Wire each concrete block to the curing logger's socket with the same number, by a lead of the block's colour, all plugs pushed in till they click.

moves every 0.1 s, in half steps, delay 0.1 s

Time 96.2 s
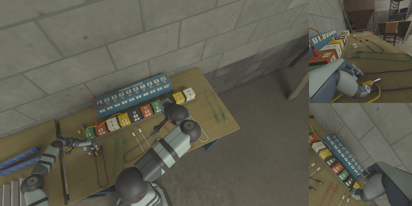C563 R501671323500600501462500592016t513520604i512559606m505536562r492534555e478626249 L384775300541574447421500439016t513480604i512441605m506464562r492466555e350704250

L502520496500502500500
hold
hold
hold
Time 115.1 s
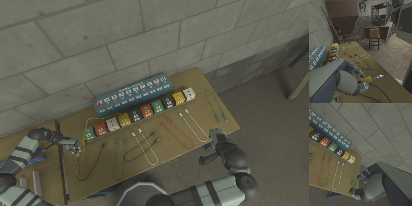C563 R552670294501600500500500600016t513520604i512559606m505536562r492534555e504626235 L380732291530574440410500456003t511473604i514451605m506462553r492464547e343672247

B512450535
Lt503487496i501511496 B514444540
Lt502491498i500506498 B515440544
Lt502493498i500505498 B516435547
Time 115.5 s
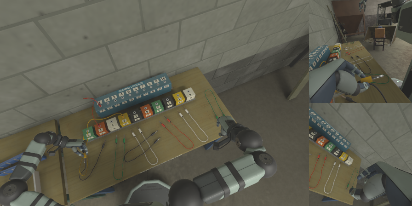C563 R564671310500600500489500599016t513520604i512559606m505536562r492534555e522626246 L393732288536574444416500446004t511473604i514451605m506462553r492464547e361672240

Lm500500501r500500501 B517434548
B517434548
B517435547
B515439543
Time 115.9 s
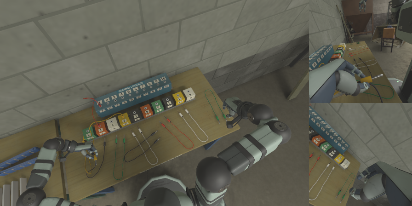C563 R575671332500600500475500597016t513520604i512559606m505536562r492534555e542626262 L409732286544574449424500435004t511473604i514450605m506462554r492464548e383672234

B514446539
B512452535
Lm500501501 B510460529
B507470522
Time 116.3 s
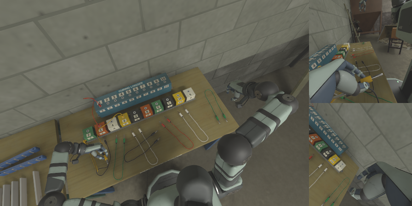C563 R581671350500600500465500594016t513520604i512559606m505536562r492534555e555626276 L421732286549574454431500427004t512472604i514450605m506462554r492464548e401672231

B505481514
B502491507
hold
hold
